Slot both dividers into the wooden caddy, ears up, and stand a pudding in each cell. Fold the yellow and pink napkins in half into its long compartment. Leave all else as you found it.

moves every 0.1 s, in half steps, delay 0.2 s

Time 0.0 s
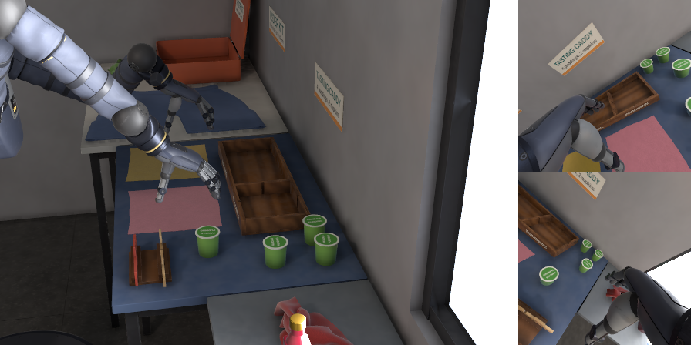C526 R462679579500600500596500528096t515488623i521606624m504606625r487607622l472604602e389573549 L454679673500600500404500472096t515512623i521394624m504394625r487393622l472396602e390673721

hold
B499500495
B498500484
B495500468
R497500494 L499498496 B493500453
B492500441
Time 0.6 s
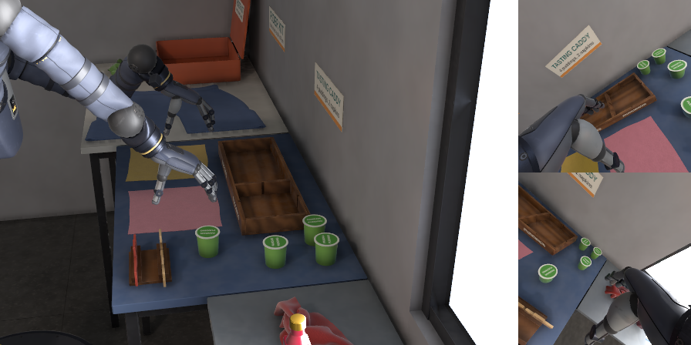C526 R460679575500600500597500524096t515488623i521606624m504606625r487607622l472604602e387573548 L455679669500600500403500475096t515512623i521394624m504394625r487393622l472396602e391673720

L497498494 B491501434
B490501432
R499498501 B490501434
B491501440
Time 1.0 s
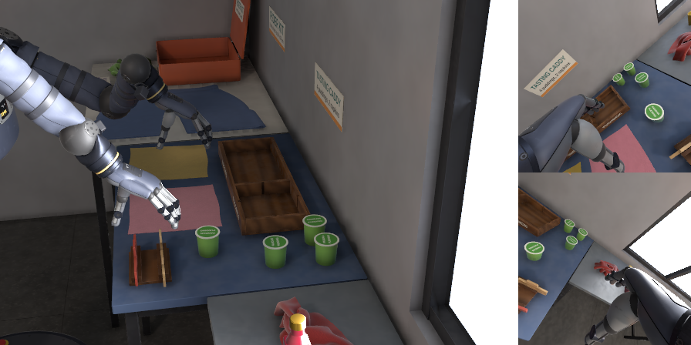C526 R441679549500600500600500506096t515488623i521606624m504606625r487607622l472604602e367572537 L453679641500600500400500494096t515512623i521394624m504394625r487393622l472396602e400673706

B492500449
B494500461
R503500503 B496500475
hold
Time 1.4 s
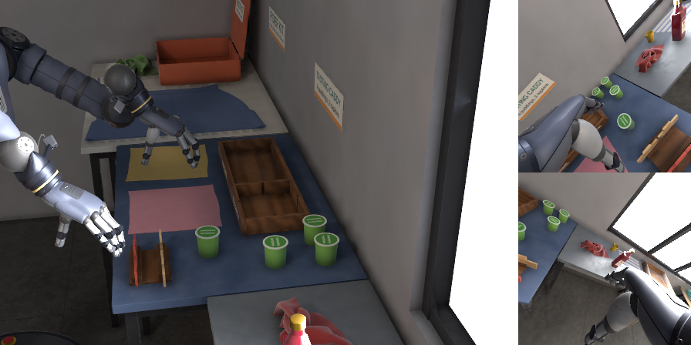C526 R419679528500600500599500489096t515488623i521606624m504606625r487607622l472604602e343572530 L447679618500600500401500511096t515512623i521394624m504394625r487393622l472396602e407673689

R504500504 L503500506
hold
hold
hold
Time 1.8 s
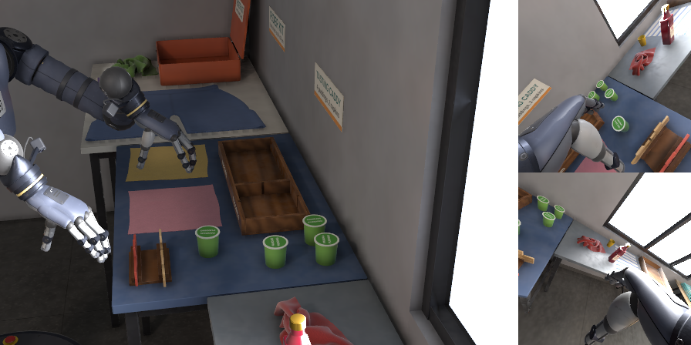C526 R415679525500600500599500486096t515488623i521606624m504606625r487607622l472604602e336573528 L446679614500600500401500514096t515512623i521394624m504394625r487393622l472396602e408673685

hold
hold
Li501500500r500511501l500502501
Li502500500m501500500r500542494l502524507
